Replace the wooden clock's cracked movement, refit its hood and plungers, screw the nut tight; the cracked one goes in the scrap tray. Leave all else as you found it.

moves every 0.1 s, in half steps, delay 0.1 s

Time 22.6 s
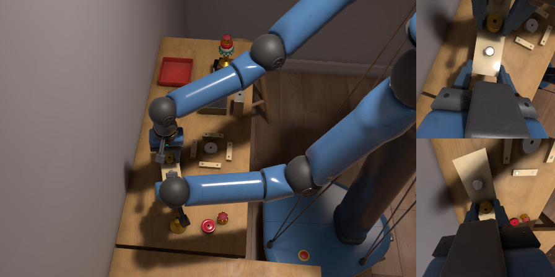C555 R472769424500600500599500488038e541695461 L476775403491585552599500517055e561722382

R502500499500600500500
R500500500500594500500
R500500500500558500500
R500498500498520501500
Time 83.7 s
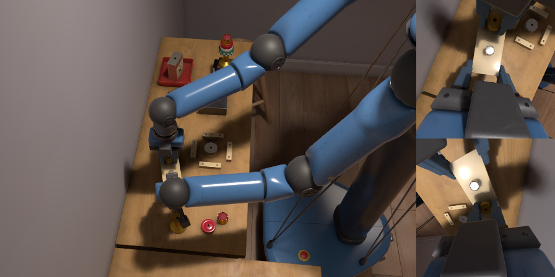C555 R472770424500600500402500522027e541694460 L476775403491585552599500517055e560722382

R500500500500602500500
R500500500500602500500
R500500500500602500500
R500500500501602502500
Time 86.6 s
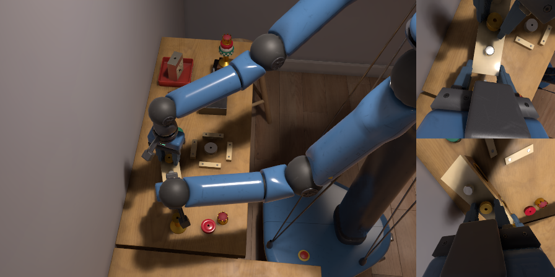C555 R472770424500600500599500486038e541694460 L476775403491585552599500517055e560722382

R500498500500400500500
R500498500500398500500
R500500500500398500500
R500500500500398500500
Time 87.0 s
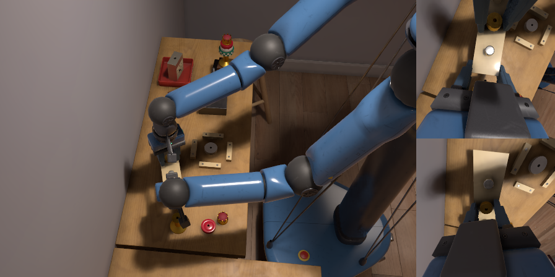C555 R472770424500600500580500560038e541694460 L476775403491585552599500517055e560722382

R500500500500398500500
R501500502500398500500
R501498502500400500500
R500500500500400500500
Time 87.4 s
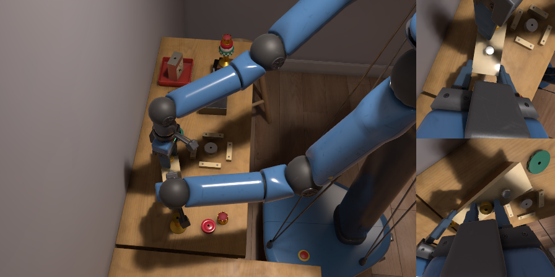C555 R472770424500600500515500599038e541695461 L476775403491585552599500517055e560722382

R502500499500398500500
R502500499500398500500
R500500500500398500500
R500498500500398500500
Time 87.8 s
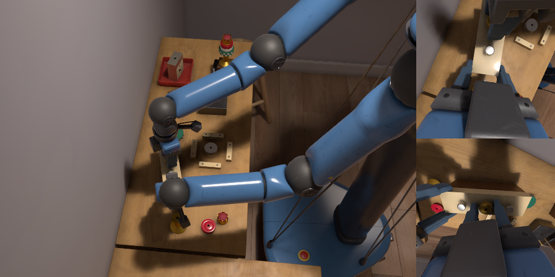C555 R472770424500600500441500581038e541694461 L476775403491585552599500517055e560722382

R500498500501398502500
R500500500501398502500
R500500500500400500500
R500500500500400500500
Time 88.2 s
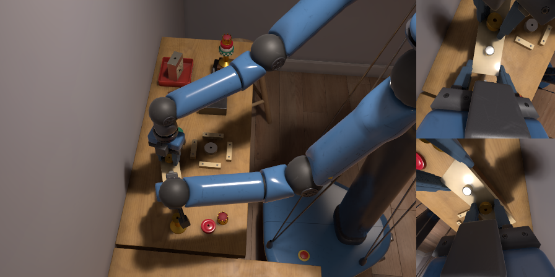C555 R472770424500600500401500516038e541695461 L476775403491585552599500517055e560722382

R501500502500398500500
R501500502500398500500
R500498500500398500500
R502498499501398502500
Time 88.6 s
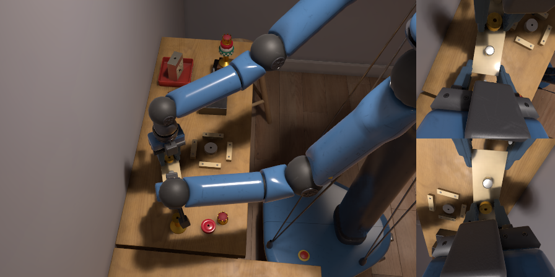C555 R472770424500600500418500442038e541695461 L476775403491585552599500517055e560722382

R502500499501398502500
R500500500500400500500
R498500501500406500500
R500500500500442500500
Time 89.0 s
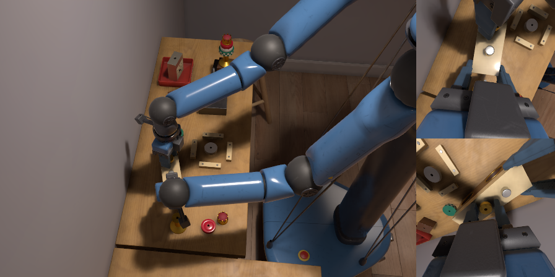C555 R472770424500600500481500402038e541695461 L476775403491585552599500517055e560722382

R502500499500480500500
hold
hold
R500498500500502500462
hold
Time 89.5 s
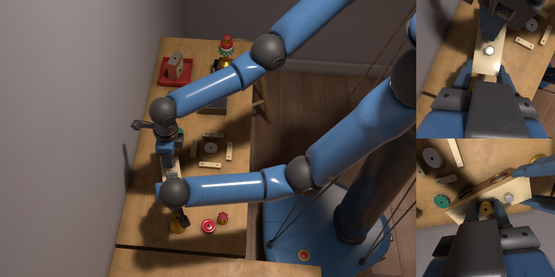C555 R472770424500600500489500401038e541695461 L476775403491585552599500517055e560722382

hold
hold
R500500500500506500500
R500500500500542500500
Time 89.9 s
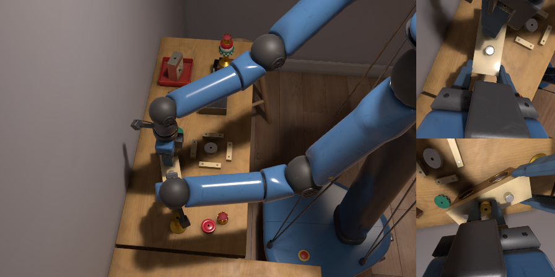C555 R472770424500600500488500401027e541695461 L476775403491585552599500517055e560722382

R500500500500582500500
R500500500500598500500
R500500500500602500500
R500500500500602500500
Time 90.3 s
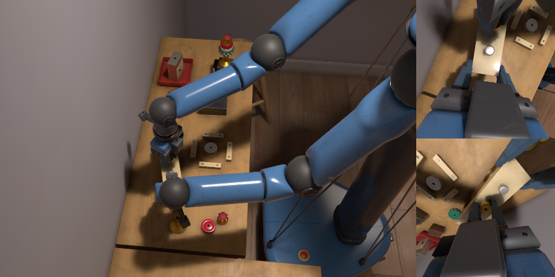C555 R472770424500600500434500425027e541695461 L476775403491585552599500517055e560722382

R500500500500602500500
R500500500500602500500
R500500500500602500500
R500500500500602500500
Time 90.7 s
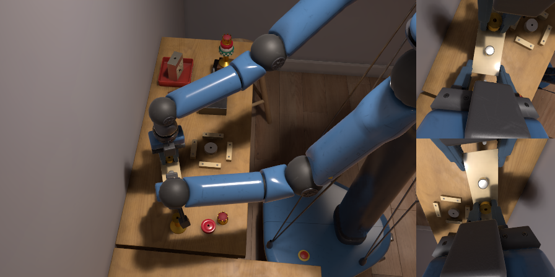C555 R472770424500600500400500503027e541695460 L476775403491585552599500517055e560722382

R500500500500602500500
R500500500500602500500
R500500500500602500500
R500500500500602500500
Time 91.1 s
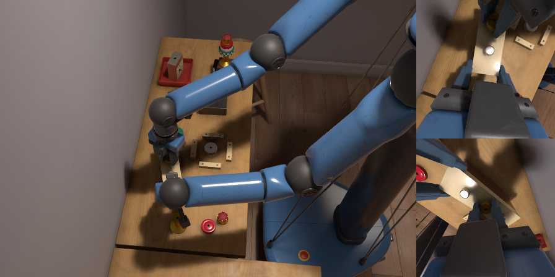C555 R472770424500600500424500565027e541694460 L476775403491585552599500517055e560722382

R500500500498602501500
R500500500498602501500
R500500500500602500500
R500500500500602500500
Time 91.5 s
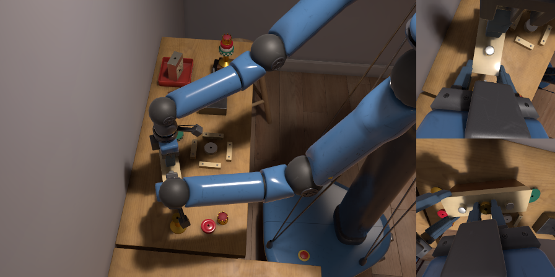C555 R472770424500600500492500600027e541694460 L476775403491585552599500517055e560722382

R500500500500602500500
R500500500500600500500
R500500500500600500500
R500500500500602500500
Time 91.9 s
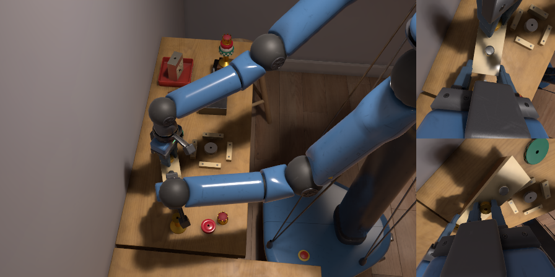C555 R472770424500600500564500577027e541694460 L476775403491585552599500517055e560722382

R500500500500602500500
R500500500500602500500
R500500500500602500500
R500500500500602500500
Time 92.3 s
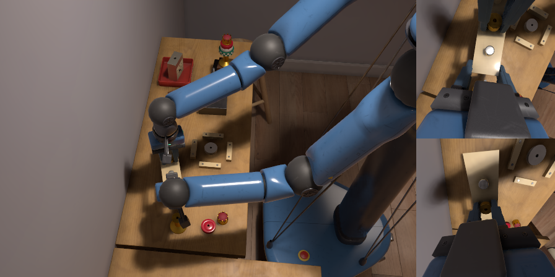C555 R472770424500600500600500509027e541694460 L476775403491585552599500517055e560722382

R500500500500594500500
R500500500500558500500
R500500500500520500500
hold
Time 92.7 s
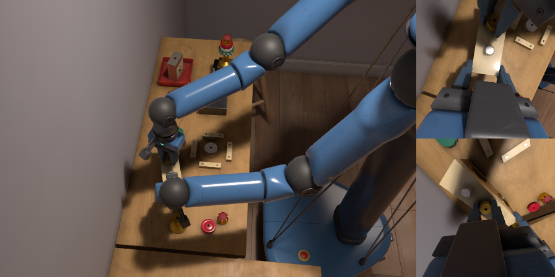C555 R472770424500600500590500455027e541694460 L476775403491585552599500517055e560722382

hold
R500500500500500500511
hold
hold
hold
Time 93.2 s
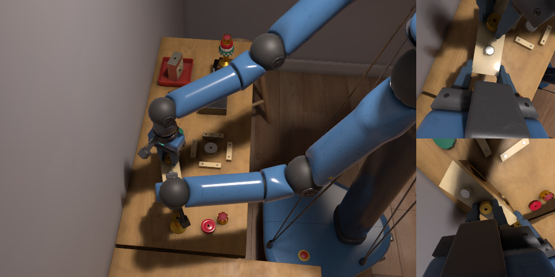C555 R472770424500600500589500455038e541694460 L476775403491585552599500517055e560722382

hold
hold
R500498500500476500500
R500498500500436500500
R500500500500408500500
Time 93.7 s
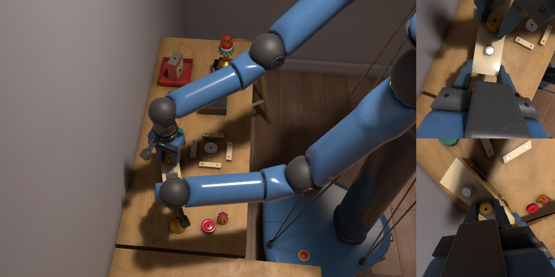C555 R472770424500600500597500477038e541694460 L476775403491585552599500517055e560722382

R500500500500400500500
R500500500500398500500
R500500500500398500500
R500500500500398500500
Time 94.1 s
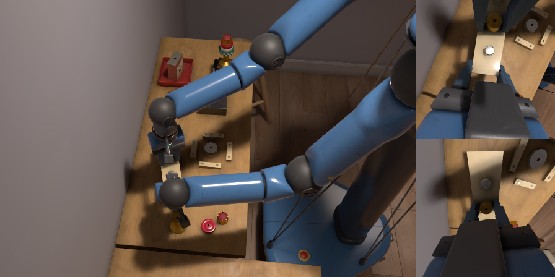C555 R472770424500600500586500551038e541694460 L476775403491585552599500517055e560722382

R501498502500398500500
R501498502500398500500
R500500500500398500500
R502500499500400500500
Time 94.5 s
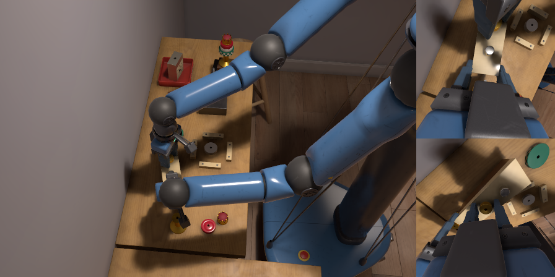C555 R472770424500600500515500599038e541694461 L476775403491585552599500517055e560722382

R502500499500400500500
R500500500500398500500
R500500500500398500500
R500500500500398500500
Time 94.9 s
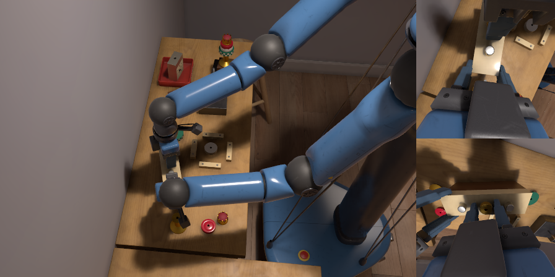C555 R472770424500600500441500581038e541695461 L476775403491585552599500517055e560722382

R500500500500398500500
R500498500500398500500
R500498500501400502500
R500498500501398502500
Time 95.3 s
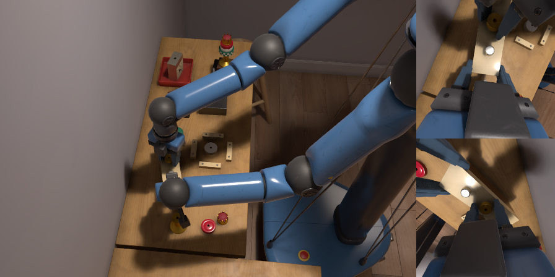C555 R472770424500600500403500526038e541695461 L476775403491585552599500517055e560722382

R503500501502398499500
R500500500502398499500
R500500500500398500500
R500498500500398500500
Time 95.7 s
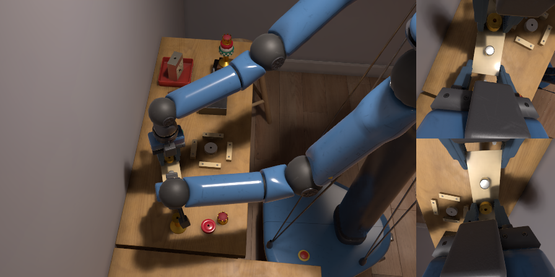C555 R472770424500600500413500450038e541694460 L476775403491585552599500517055e560722382

R501500502500400500500
R500500500500400500500
R500500500500398500500
R500498500500422500500
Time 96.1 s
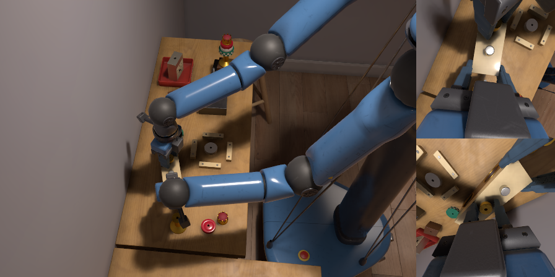C555 R472770424500600500480500402038e541694460 L476775403491585552599500517055e560722382

R500498500500464500500
R500500500
hold
R500500500500500500500
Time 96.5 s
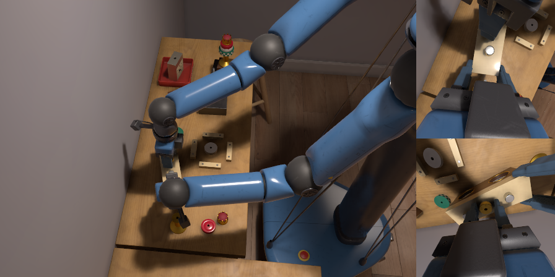C555 R472770424500600500489500401038e541694460 L476775403491585552599500517055e560722382

hold
hold
R500498500500500500462
hold
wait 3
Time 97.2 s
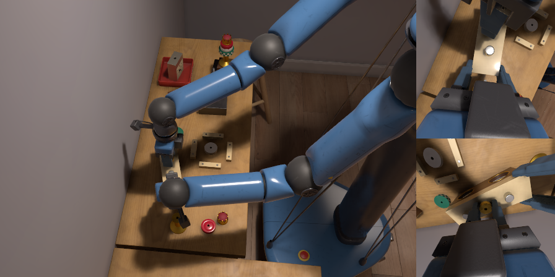C555 R472770424500600500489500401027e541694460 L476775403491585552599500517055e560722382

hold
R502500499500522500500
R502500499500564500500
R502500499500590500500
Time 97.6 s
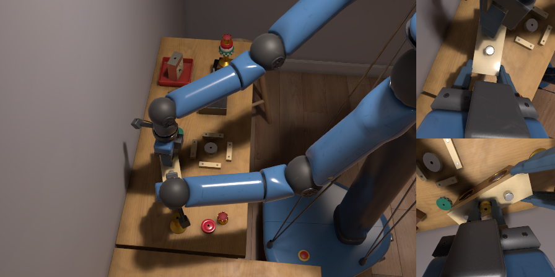C555 R472770424500600500467500406027e541694460 L476775403491585552599500517055e560722382

R502500499500598500500
R502500499498600501500
R500500500498600501500
R500500500500600500500
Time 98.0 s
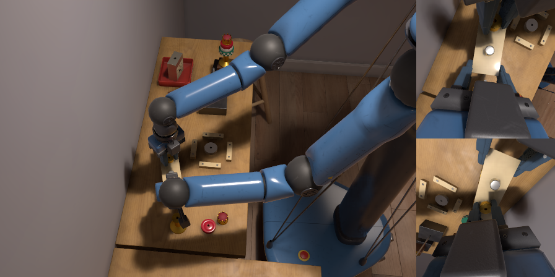C555 R472770424500600500411500454027e541695461 L476775403491585552599500517055e560722382

R500500500500600500500
R499500498500600500500
R499500498500598500500
R499500498500598500500
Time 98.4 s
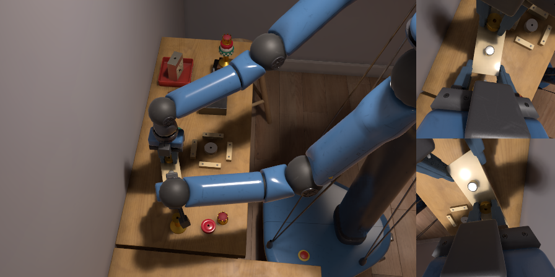C555 R472770424500600500407500537027e541694460 L476775403491585552598500517055e560722382

R499500498500600500500
R499500498498600501500
R499500498499598503500
R499500498500598500500
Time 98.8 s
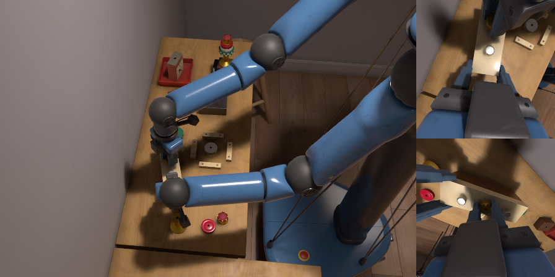C555 R472770424500600500450500586027e541695461 L476775403491585552599500517055e560722382

R499500498500600500500
R500500500500600500500
R498500501500600500500
R498500501500600500500
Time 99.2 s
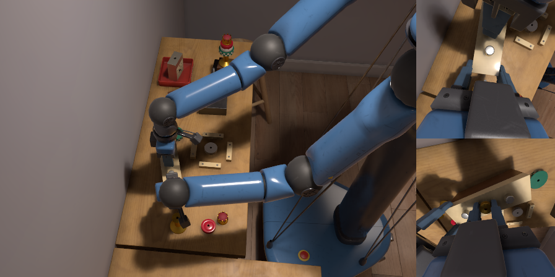C555 R472770424500600500524500597027e541694460 L476775403491585552599500517055e560722382

R498500501500600500500
R498500501500592500500
R498500501500578500500
R498500501501568502500
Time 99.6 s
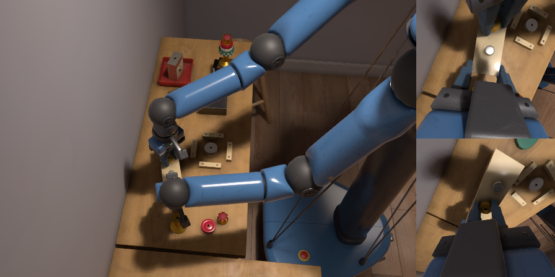C555 R472770424501600500580500561027e541694460 L476775403491585552599500517055e560722382

R500500500501566502500
R500500500500568500500
R500500500498568501500
R500500500498566501500
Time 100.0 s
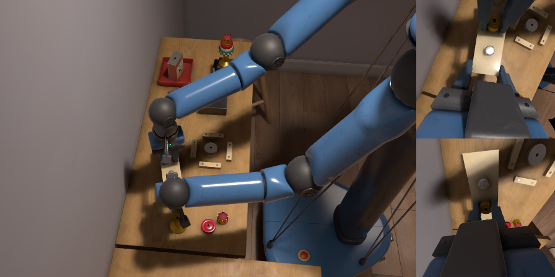C555 R472770424500600500599500515027e541694460 L476775403491585552599500517055e560722382

R500500500500568500500
R500500500500568500500
R500500500500568500500
R500500500500554500500
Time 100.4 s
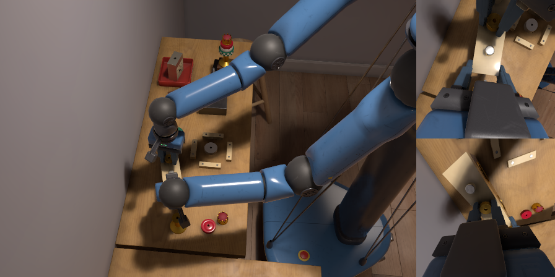C555 R472770424500600500594500466027e541694460 L476775403491585552599500517055e560722382

R500500500500528500500
hold
hold
R500500500500500500523 L500498500500498500517
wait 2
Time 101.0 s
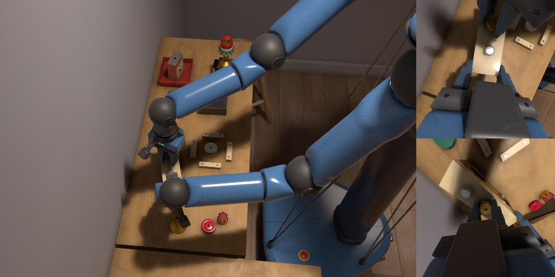C555 R472770424500600500590500456027e541694460 L476775403491585552599500517055e560722382

hold
hold
hold
hold
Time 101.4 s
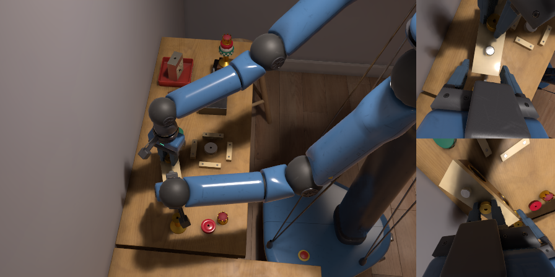C555 R472770424500600500590500455032e541694460 L476775403491585552598500518072e561722382

hold
hold
hold
R501496502 L501496502
R501482502 L501484502
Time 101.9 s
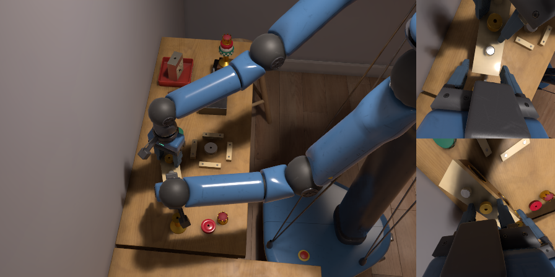C555 R472770424500600500589500455050e541694460 L476775403491585552598500518072e561722382

R500468500501498502500 L502468499
R500460500499482506500 L507456488497500499500
R502458503495462510500 L512452475494500499500
R505452511495442518500 L520456458494500499500
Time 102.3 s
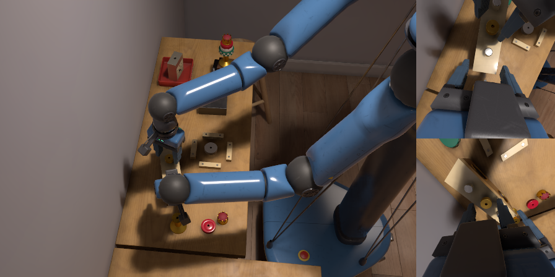C555 R472762424496600498595503469050e545700463 L477766400491586550598500518072e562722382

R510446519496428524500 L524462446494502499500
R516446525499422527500 L522466450494502499500
R520450530501422528500 L515470461494500499500
R518458531505430526500 L509478470494500499500
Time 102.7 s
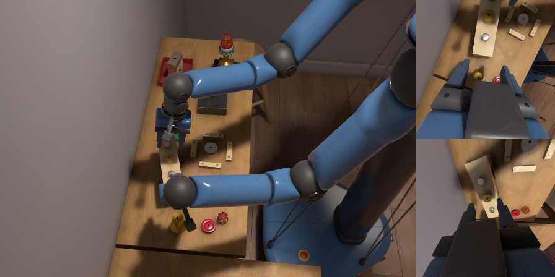C555 R475751428481598490596520517050e557713470 L481759390491588547598500517072e563723379

R514468529506440524500 L506486477
R510488519506452520500 L505498485497500499500
R506508513505464516500 L502508492
R502516506505474511500 L501510497
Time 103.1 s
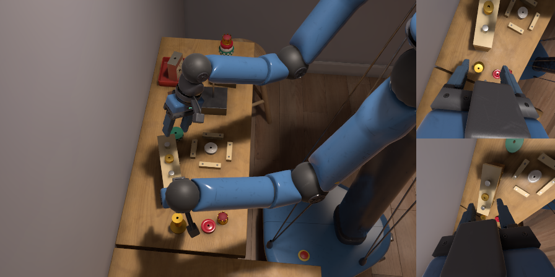C555 R477746434470594484576534556050e564719476 L483757386492589545598500518072e563723378

R501516502505482508500 L502508499
R500512500503490505500 L500504500
R500508500
hold
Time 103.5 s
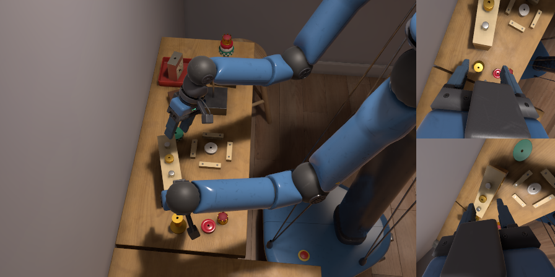C555 R478750434467593483566536566050e566720476 L483759386492589545598500517072e563723378

hold
hold
hold
hold
